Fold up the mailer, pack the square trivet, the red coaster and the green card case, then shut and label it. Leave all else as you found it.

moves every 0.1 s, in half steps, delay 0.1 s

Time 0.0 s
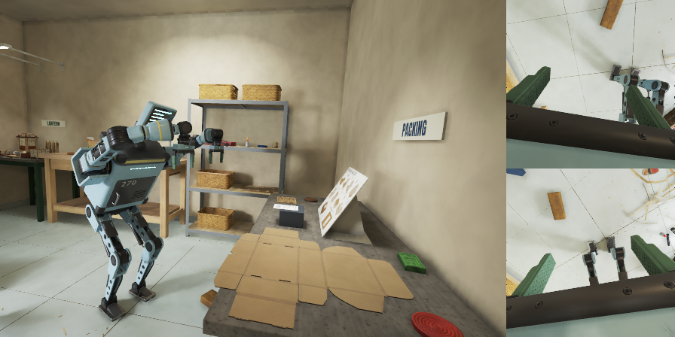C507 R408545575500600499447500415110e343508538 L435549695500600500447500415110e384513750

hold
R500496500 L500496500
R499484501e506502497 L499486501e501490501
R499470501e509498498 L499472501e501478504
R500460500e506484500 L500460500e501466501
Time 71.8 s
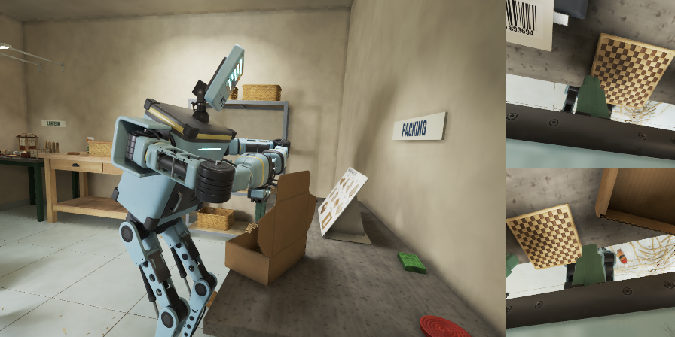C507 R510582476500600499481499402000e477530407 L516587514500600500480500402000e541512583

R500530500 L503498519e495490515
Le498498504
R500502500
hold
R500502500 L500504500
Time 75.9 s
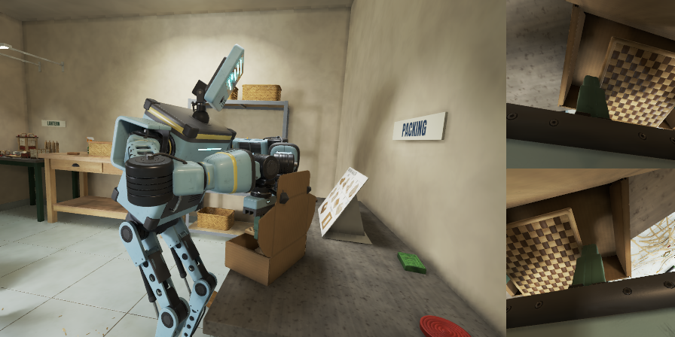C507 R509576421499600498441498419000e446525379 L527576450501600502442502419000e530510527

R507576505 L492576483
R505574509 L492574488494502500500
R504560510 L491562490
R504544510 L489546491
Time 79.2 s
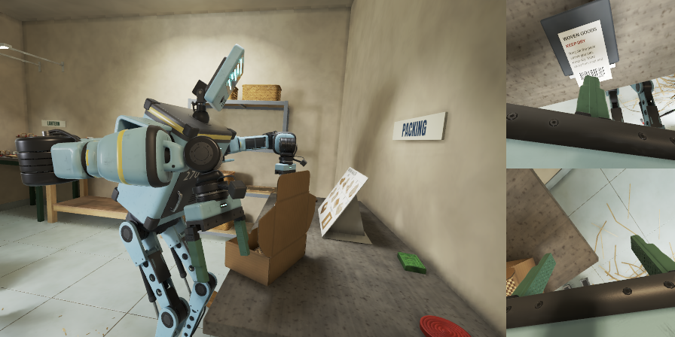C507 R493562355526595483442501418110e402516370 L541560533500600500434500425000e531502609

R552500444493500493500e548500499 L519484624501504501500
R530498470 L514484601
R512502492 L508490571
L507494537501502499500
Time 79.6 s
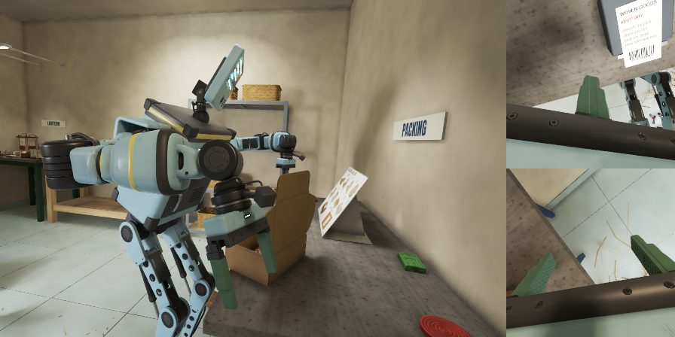C507 R504562342530593479443500418110e412517370 L545556558500600499432499426000e515505630

hold
hold
R501500501
hold
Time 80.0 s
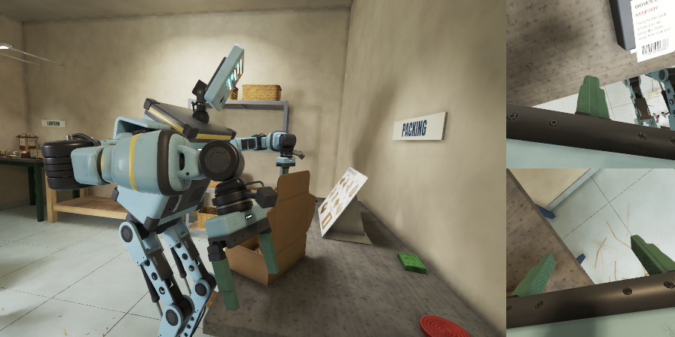C507 R504562342530593478443500418110e413517370 L546555563500600500431500427000e512506632

hold
B502498502
B510493510
B520485522
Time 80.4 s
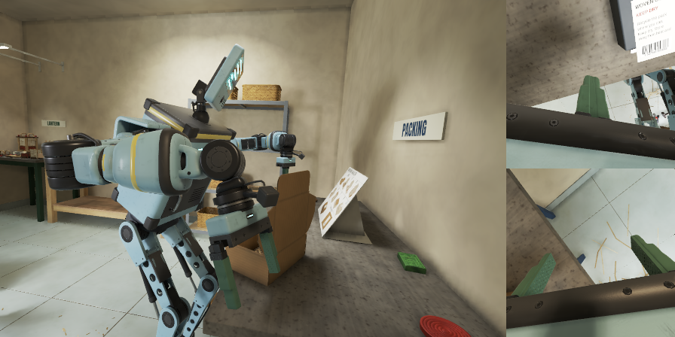C507 R506562342531593478443500418110e413517369 L546555563500600500432500427000e512506632

B529478533
B536473541
B541471545
B542470545
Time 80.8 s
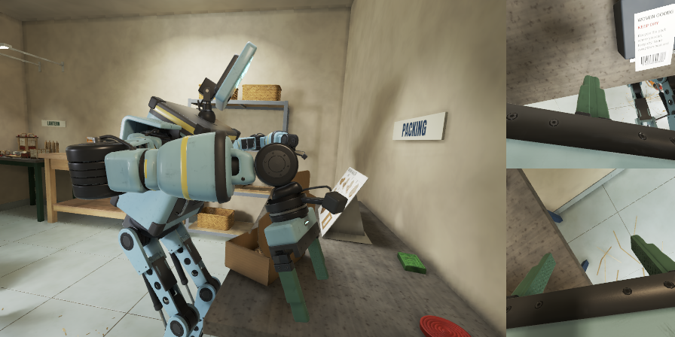C507 R532562337533593482452500412110e434517357 L549555561500600500440500420000e509506628

B540472543
B534475538
B527480531
B517487520
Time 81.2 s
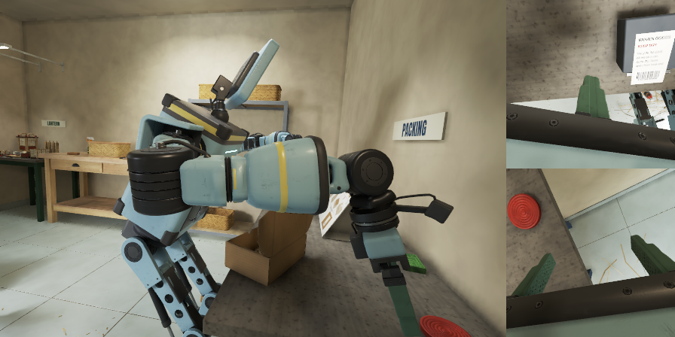C507 R565563336534593486463500407110e466517343 L554556560500600500450500413000e505506621

B507495509
hold
hold
hold
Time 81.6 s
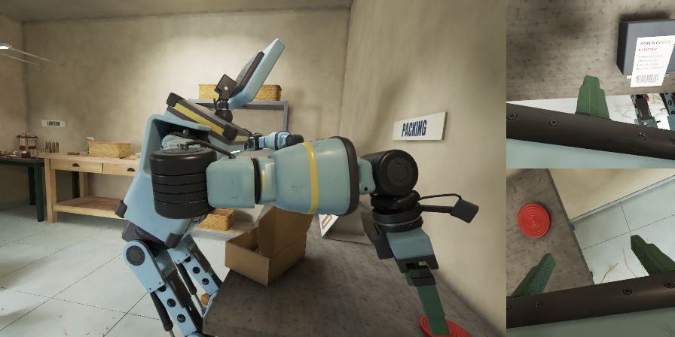C507 R571562337535593487466500406110e476517339 L554555561500600500453500412000e504506619

hold
hold
hold
hold
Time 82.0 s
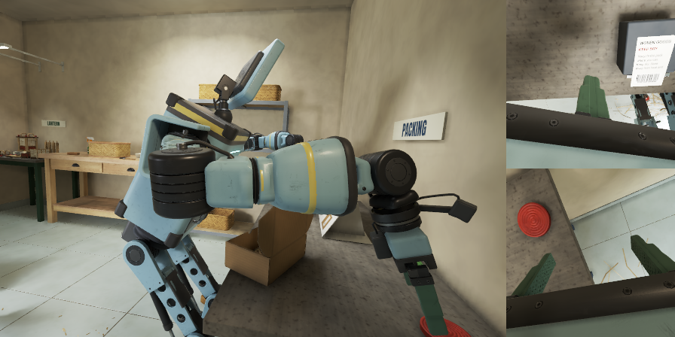C507 R571562336535593487465500406110e475517340 L554555560500600500453500412000e504506619

R518504513
R540510529
R566516548500500503500
R582520560
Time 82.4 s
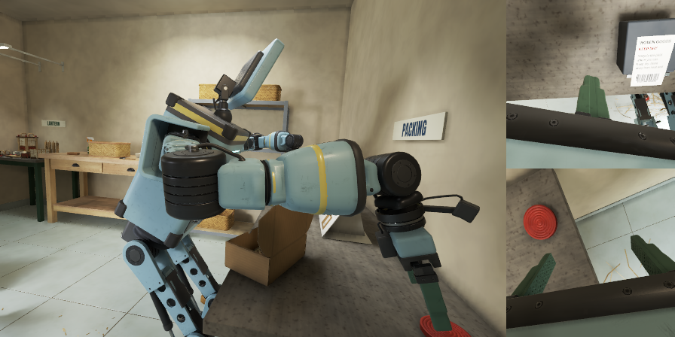C507 R577564341535593487465500406110e480518341 L554555560500600500453500412000e504506619

R589520567501500501500
R589522567501500501500
R581528561501500501500
R573538553
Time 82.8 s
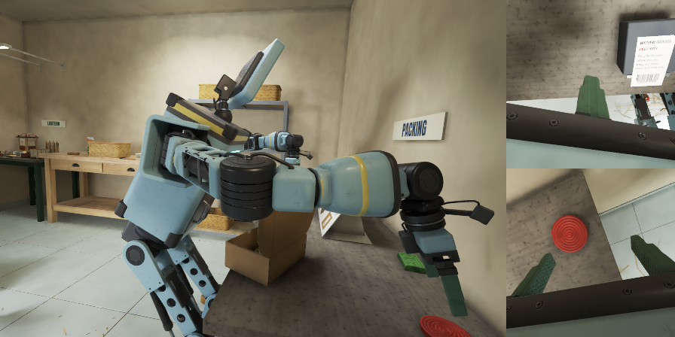C507 R596568355533594488465500406110e499521352 L554555560500600500453500412000e504506619

R552554533
R535566520500500500500
R519560509
R513544505
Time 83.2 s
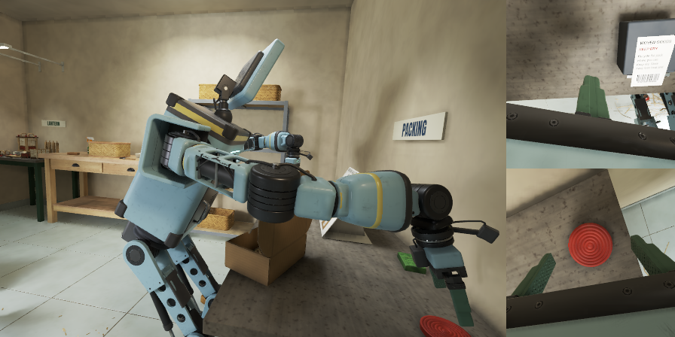C507 R607581362532594488465500406110e512525363 L554555560500600500453500412000e504506619

R507522502
hold
hold
hold
R500508500
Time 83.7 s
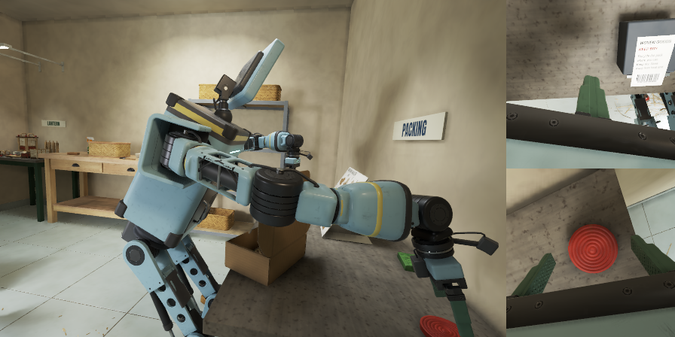C507 R608585362532594488465500406110e513528366 L554555560500600500453500412000e504506619

R500516500
R501526499
R501532499
R501538501499500501500
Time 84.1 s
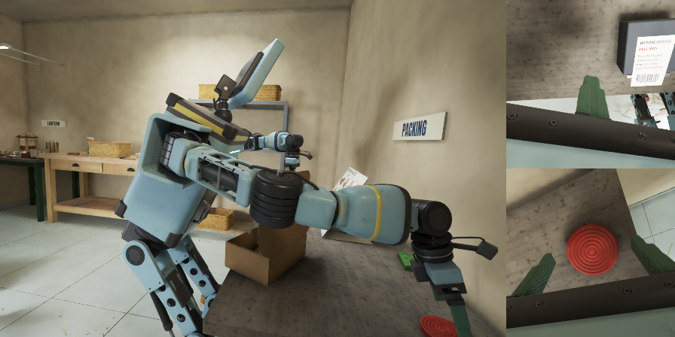C507 R608588362532594488465500406110e514529367 L554555560500600500453500412000e504506619

R501536501
R500528500
R499520499
hold
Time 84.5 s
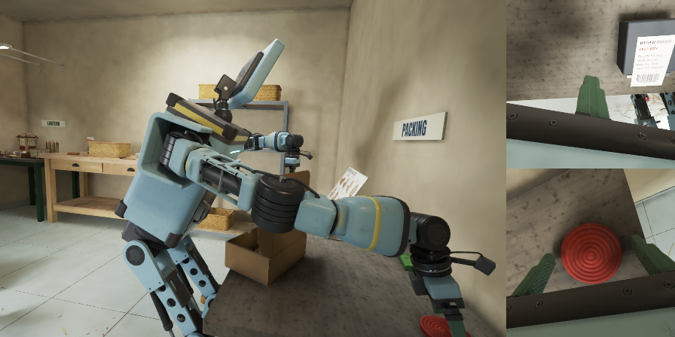C507 R608595362532594488465499406110e514532369 L554555561500600500453500412000e504506619

hold
R501500501
hold
R500500500500500500474
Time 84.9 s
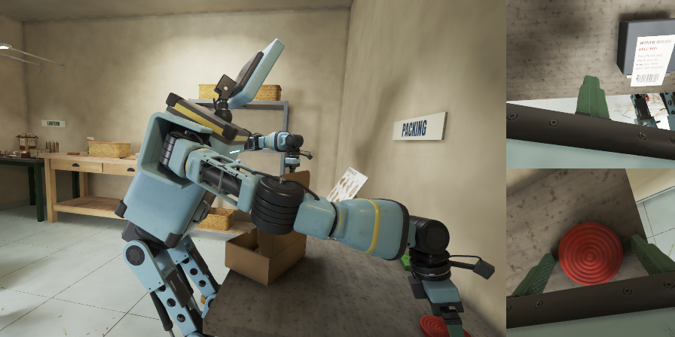C507 R608597362532594488465499406110e515533369 L554555560500600500453500412000e504506619

hold
hold
hold
hold
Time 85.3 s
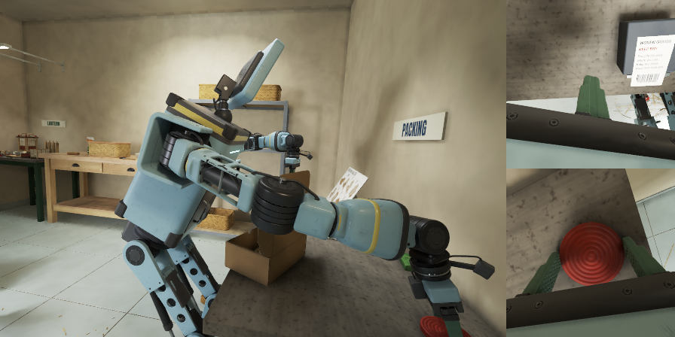C507 R608597362532594488465499406088e515533369 L554555560500600500453500412000e504506619

hold
R500500500500500500494
R500498500
R500492500
R500468500
R497444500
R486424499
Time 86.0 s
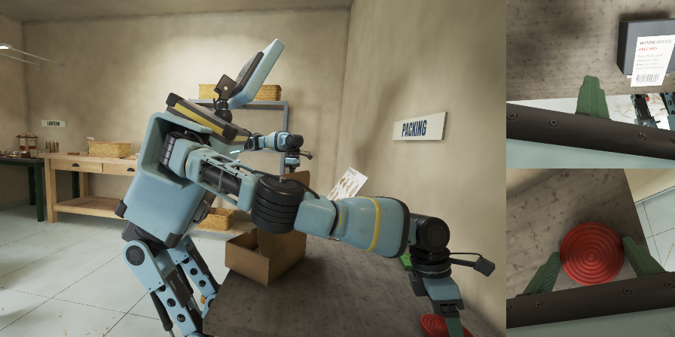C507 R608594362532594488465499406088e514531368 L554555560500600500453500412000e504506619

R475414499
R463410498
R455414498
R441426498
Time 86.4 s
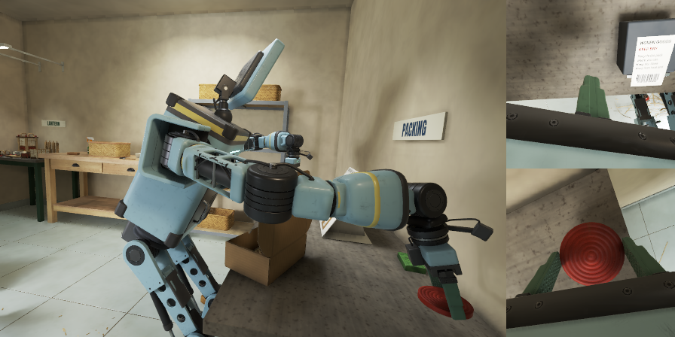C507 R603576362532594487465499406088e509524360 L554555560500600500453500412000e504506619

R424442497
R404460499
R395474498
R409484499
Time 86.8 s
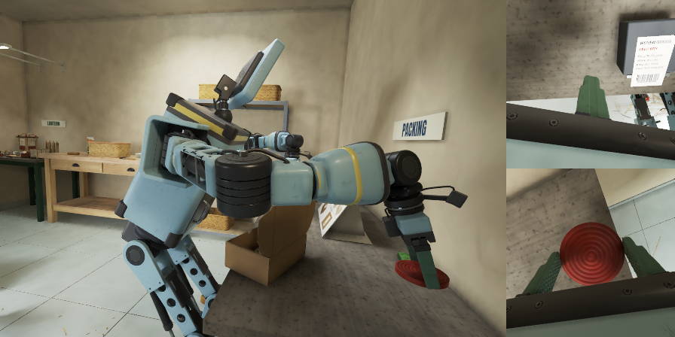C507 R587563362533594487465499406088e495519349 L554555560500600500453500412000e504506619

R435488500
R467496500
R490500501
R500502500501500501500
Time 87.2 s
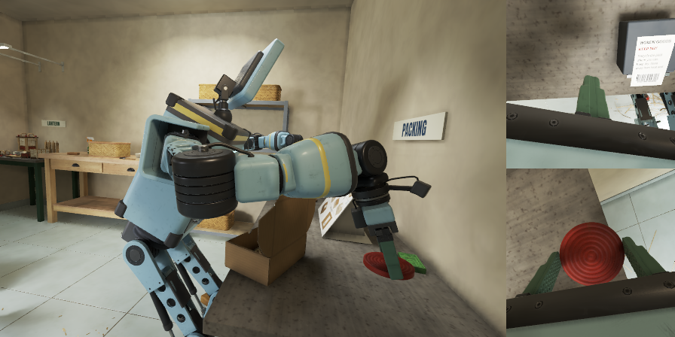C507 R572560362532594487465499406088e483518342 L554555560500600500453500412000e504506619

hold
B499500499
B497502492
B492506478
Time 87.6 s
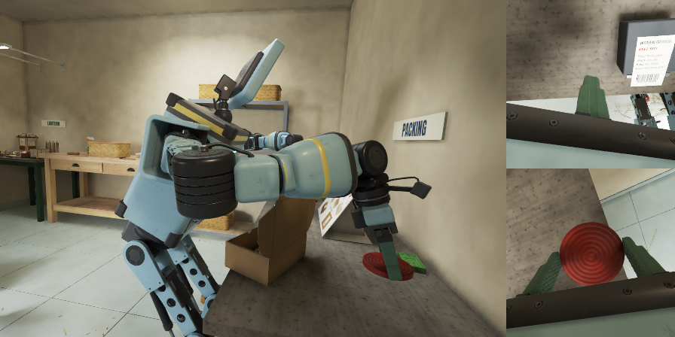C507 R572560361532594488465500406088e483518342 L554555560500600500453500412000e504506619

B487510463
B482514449
B478517439
B475519432
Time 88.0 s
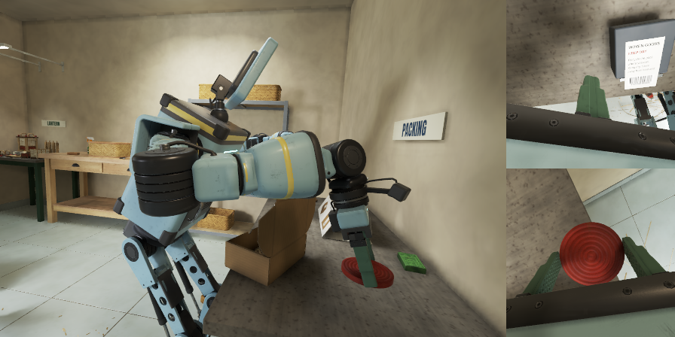C507 R555560354530594485456500410088e464518344 L557555553500600500444500417000e513506617

B475520430
B475520430
B477518435
B480516443
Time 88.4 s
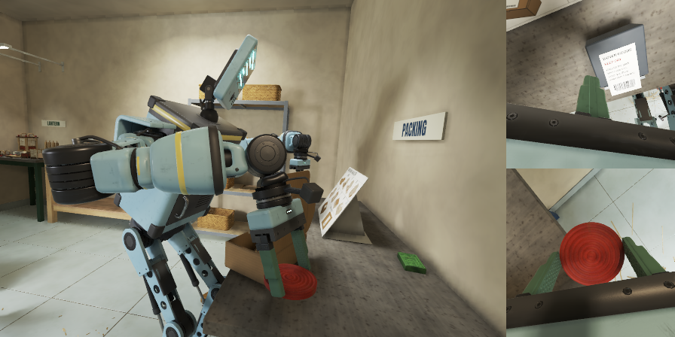C507 R515560344527594479438500422088e425518353 L560555539500600500428500431000e531506610

B484513453
B489509467
B494504482
hold
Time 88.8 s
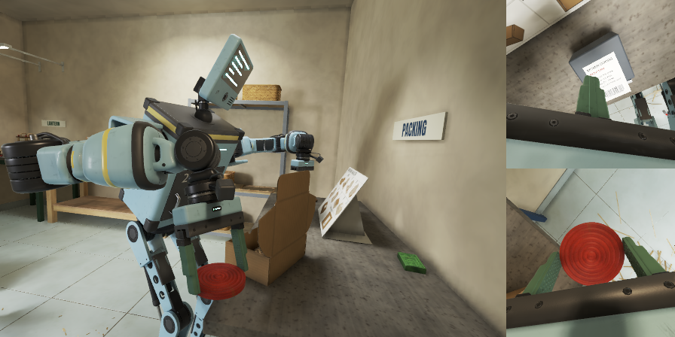C507 R488560342523594475427500431088e400518364 L560555528500600500418500442000e542506603

hold
hold
hold
hold
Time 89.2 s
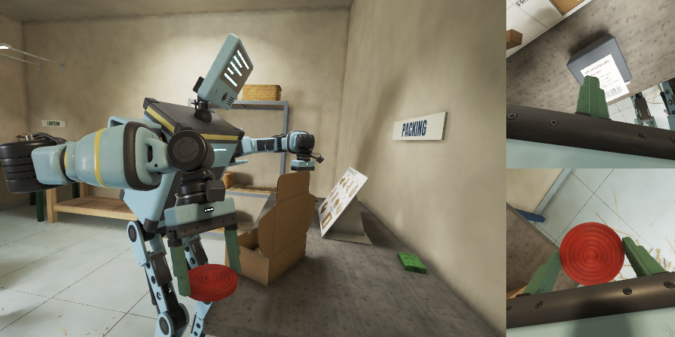C507 R487560341523594475427500432088e398518365 L560555527500600500418500443000e542506602

hold
R500500500
hold
hold
R500502527 L514480509503504500540
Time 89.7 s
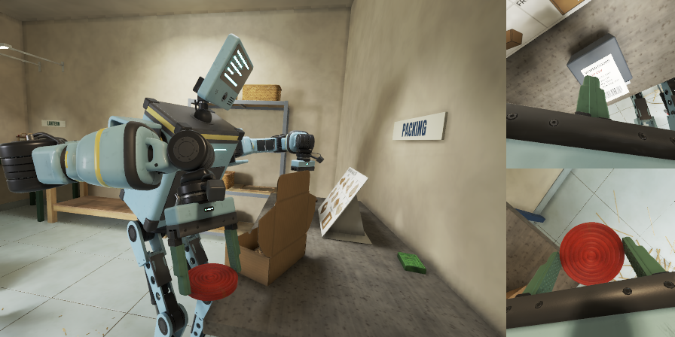C507 R486560342523594475427500432088e398518365 L560555527500600500418500443000e542506602

R499504558 L528458518506508503540
R496506590 L544434530510514505540
R495508613 L555420539513516505540
R498510624 L561412542515518505540
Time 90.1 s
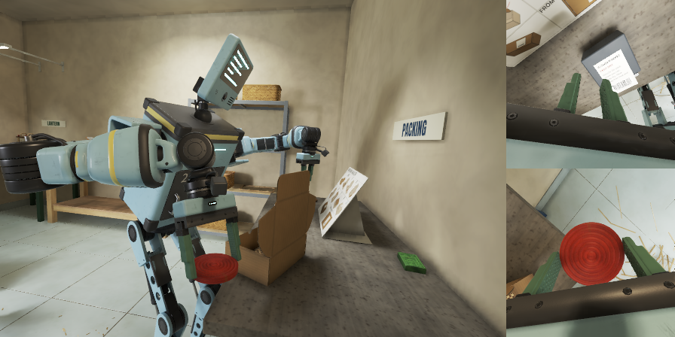C507 R486561356523594474426500432088e397518365 L568545532498600505414501449036e543504601

R498510624 L561418542515518505539
R497510615 L563434542515520505500e508460476
R497508603 L565452544515520505500e501440477
R498508605 L573460550518522505500e500436473
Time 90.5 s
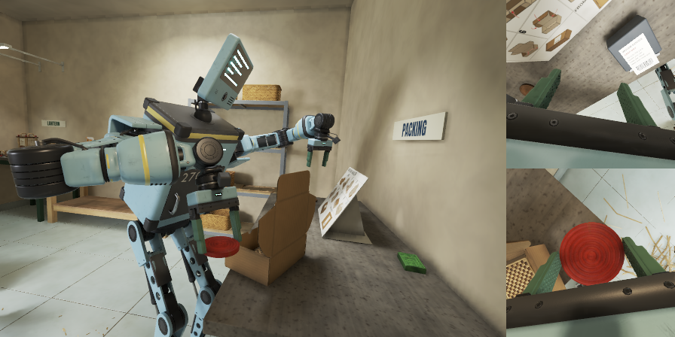C507 R485563382523594474426500432088e402520365 L581529541495599516407502462083e545498596

R504510613501498501500 L587464559520524506500e503438462
R524510611 L592466562520526506500e508448455
R551512600 L590470559521526505500e511462449
R573510588e625510535 L570478547517520504500e512476457
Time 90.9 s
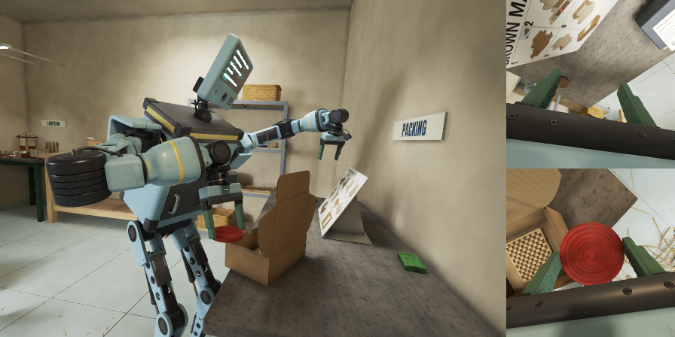C507 R489565406523594475427500432088e418524366 L599521554494595530402500480083e546485589

R589512579e623504545 L540488526511510500500
R596512578e618484552 L518494511504506499500
R594514576e608484558 L507500505501502499500
R584522564
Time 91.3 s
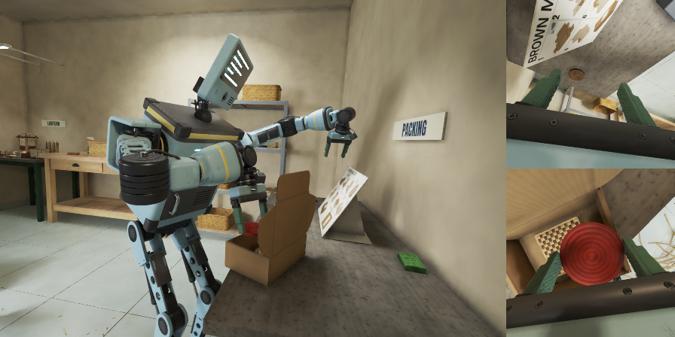C507 R508568423523594475427499432088e445524376 L607518558495593537401499487083e548482582

R562544546 L500502500
R533564524
R512580508
R501580501
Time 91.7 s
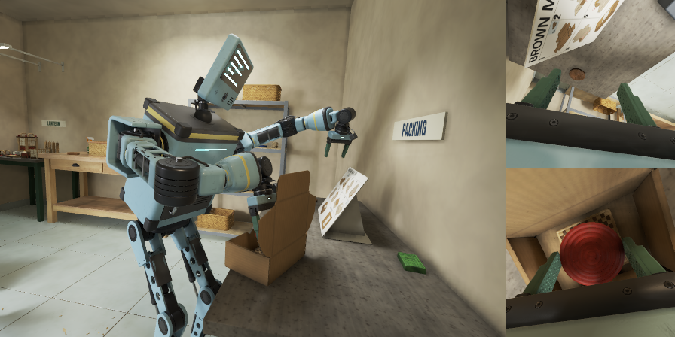C507 R520578432523594475427499432088e458527386 L607518559495593537401500487083e548482582

R499570499
R499550499
R499534499
R500518500
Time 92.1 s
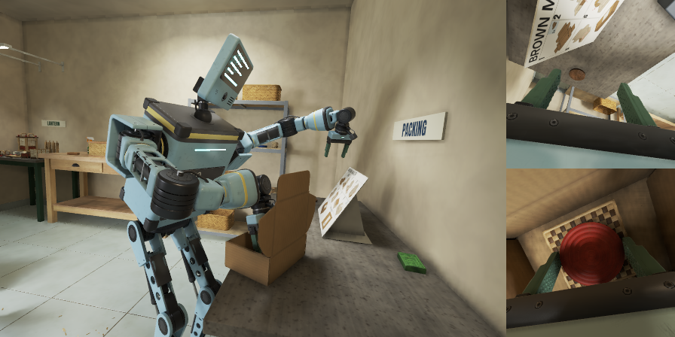C507 R519592432523594475427500432088e457535387 L607518559495593537401500487083e548482582

hold
hold
hold
hold
R500502500500500500522
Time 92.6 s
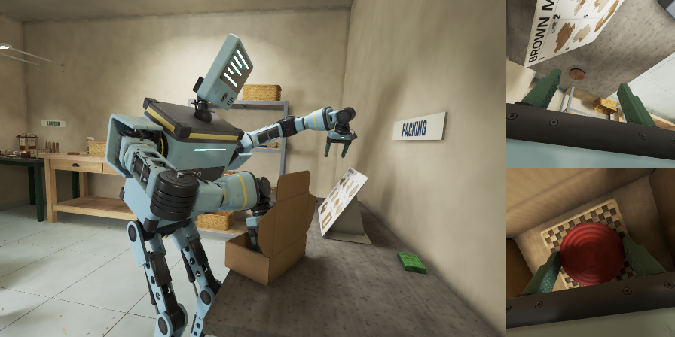C507 R519593432523594475427500432088e457535387 L607518559495593537401500487083e548482582

R500496500
R500470500
R500440500
R499418499
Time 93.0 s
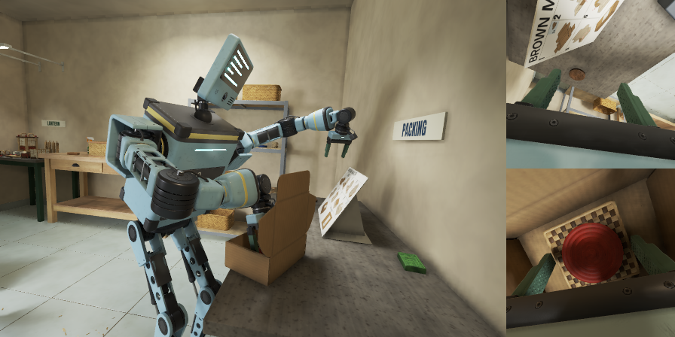C507 R520589432523594475427500432110e457534387 L607518559495593537401500487083e548482582

R493408495
R472416482
R452438465
R430458450
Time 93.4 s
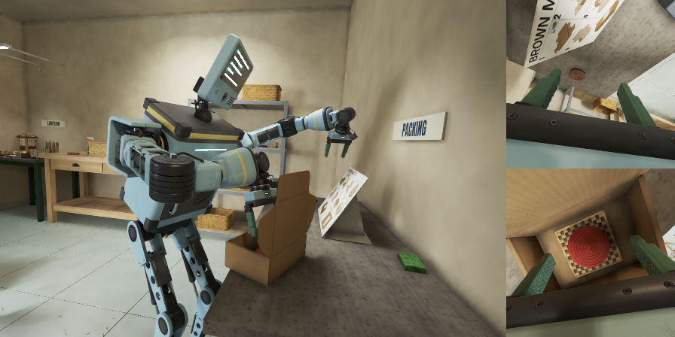C507 R515571429524594475427500431110e456525384 L607518559495593537401500487083e548482582

R415472440
R409478434
R415478428
R423480419
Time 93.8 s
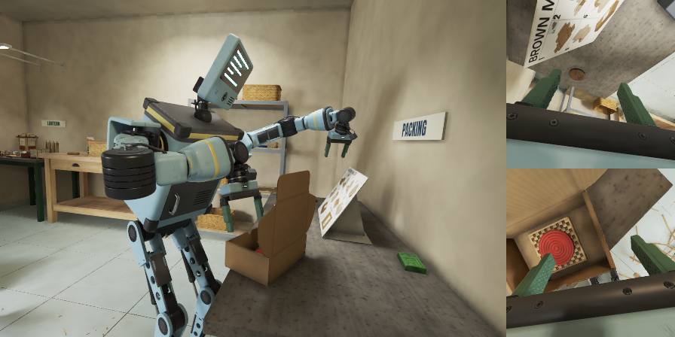C507 R497564416524594475427500431110e438521372 L607518558495593537401500487083e548482582

R434482411
R439484404
R443484408500500500500
R455486427
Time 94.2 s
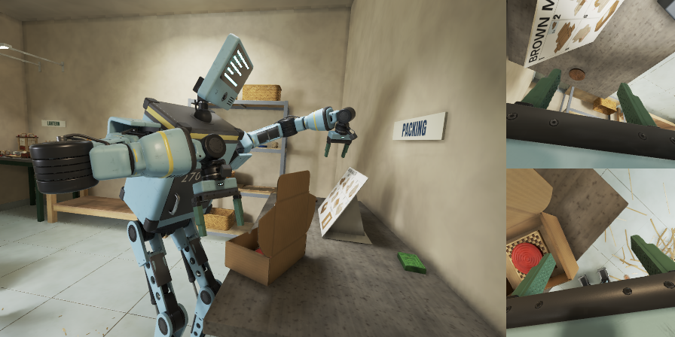C507 R483560396523594475427500431110e412518365 L607518558495593537401500487083e548482582

R468490448
R484496471
hold
hold
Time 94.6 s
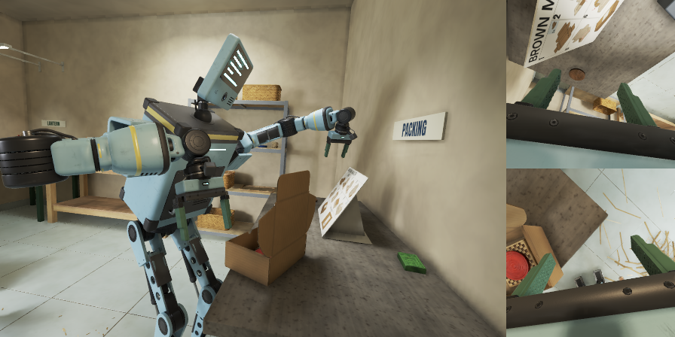C507 R477558387524594475427500431110e396516365 L607518559495593537401500487083e548482582

hold
B501500499
B504499492
B511496478
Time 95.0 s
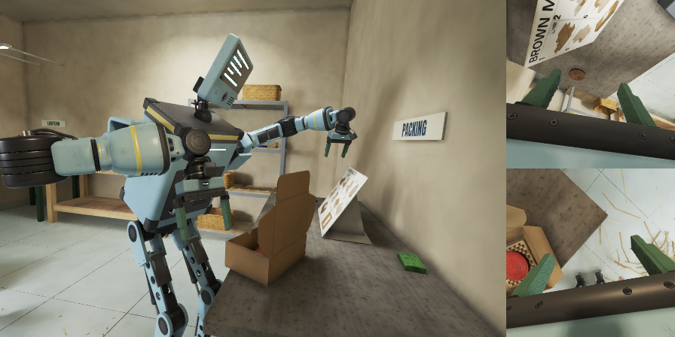C507 R477558387523594475427500432110e396516365 L607518558495593537401500487083e548482582

B519494463
B526491450
B531489439
B534488433
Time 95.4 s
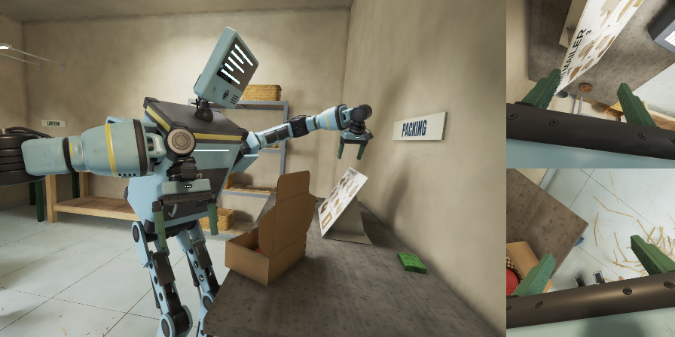C507 R467558374520594472419500441110e387516362 L618518528500593537400500500083e559482563

B535487430
B535487431
B532489436
B528491445
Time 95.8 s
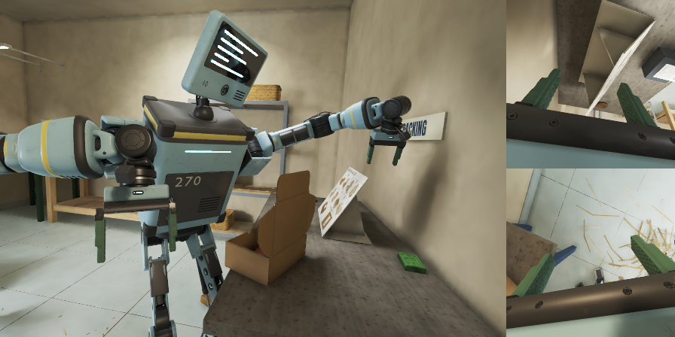C507 R447558355514594469409500459110e366516361 L626518473507593537402500520083e577482521

B522492456
B515495470
B507498485
hold
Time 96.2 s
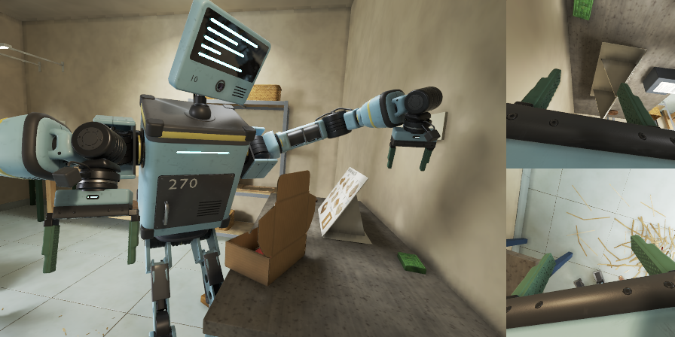C507 R433559346510594467404500471110e352516362 L626518442512593536405500532083e583482491

hold
hold
hold
hold
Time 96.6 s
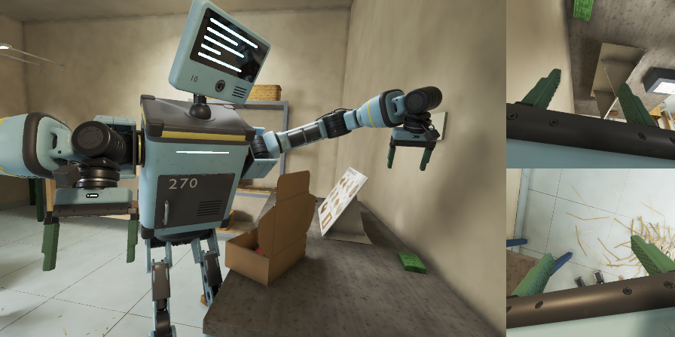C507 R433558347510594467404500471110e352516362 L626518443512593535405500532083e583482490

hold
hold
L511524498
L524552497
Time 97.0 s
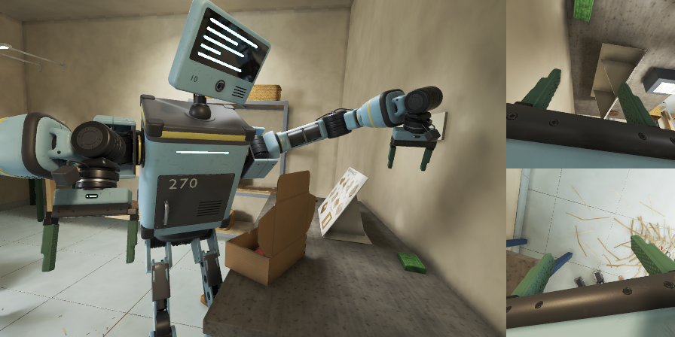C507 R433558346510594467404500471110e352516362 L626519443512593535405500532083e583482490

L537580496
L543598493500502500500
L533610494e510540488
L520616495e509540495
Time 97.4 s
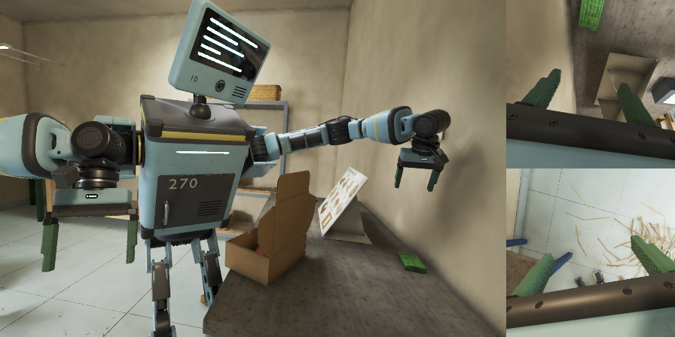C507 R433558346510594467404500471110e352516362 L634537442512593535406499533083e585489487

L510618499e510540493
L507618499e509546495
L506620497e509554492
L504614499
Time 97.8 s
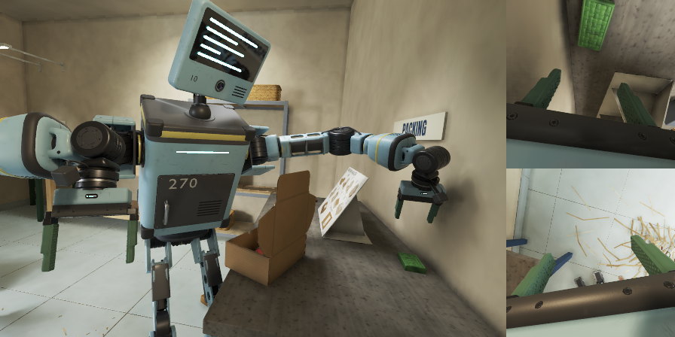C507 R433558346510594467404500471110e352516362 L636563441512593535406500533083e587498485

L503594500
L503564497499500499500
L501538499
hold
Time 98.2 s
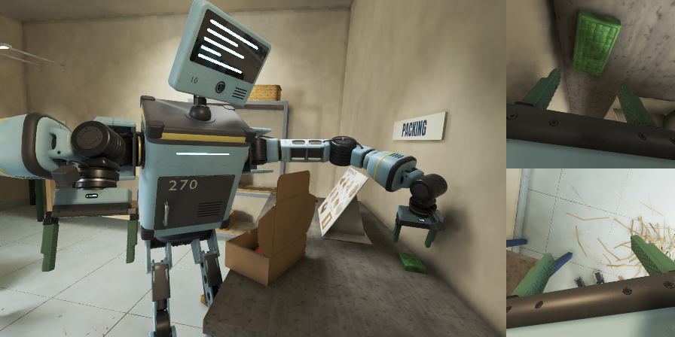C507 R433558346510594467404500471110e352517362 L637582441512593536406500533083e588508483

hold
hold
L501510501
L503522500
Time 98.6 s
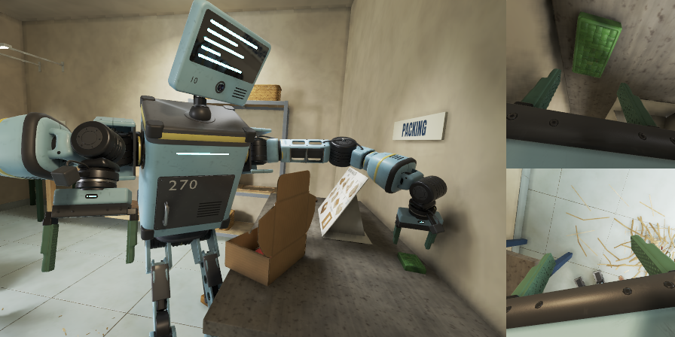C507 R433558346510594467404500471110e352517362 L637582441512593535406500533083e588508482

L503534500
L504542499
L503546500500502500500
L501542499
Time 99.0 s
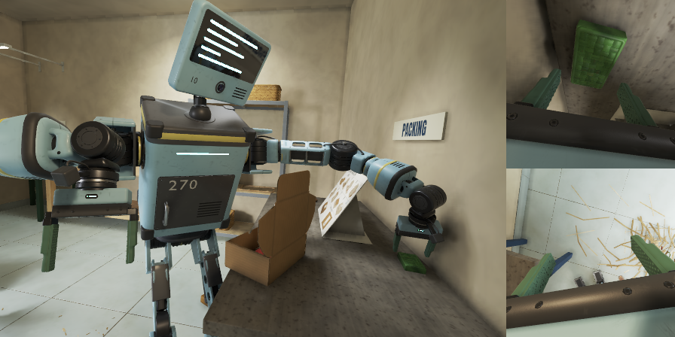C507 R433558346510594467404500471110e352517362 L638590441512593535406500533083e588512480

L500532500
L500522500e496506490
hold
hold
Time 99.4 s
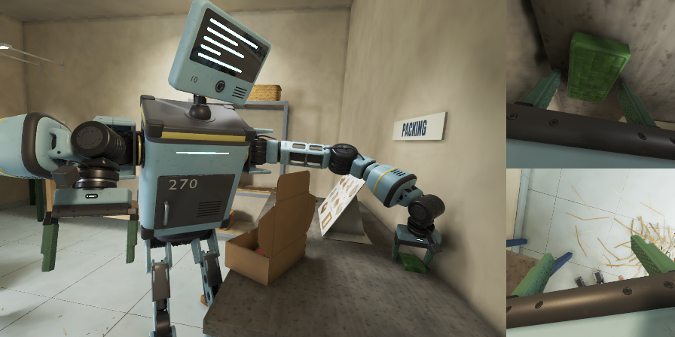C507 R433558346510594467404500471110e352516362 L638596441512593535406500534083e587515478

hold
L500500500
L500500500500500500469
hold
hold
